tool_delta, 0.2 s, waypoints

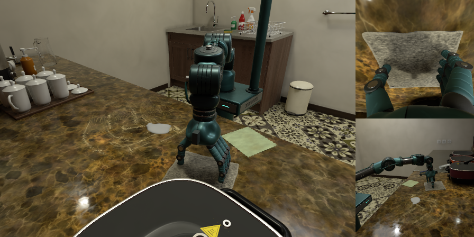R 57 422 486, -2 99 -13, 92 -3 -40, 112, tips 0 -66 144, 35 64 147, 12 64 147, -12 64 147, -35 64 147. Camera 450, -1 48 88, 100 3 0

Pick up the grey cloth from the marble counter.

R500500500500500500499t500500500i500500499m500500499r500500499l500500499
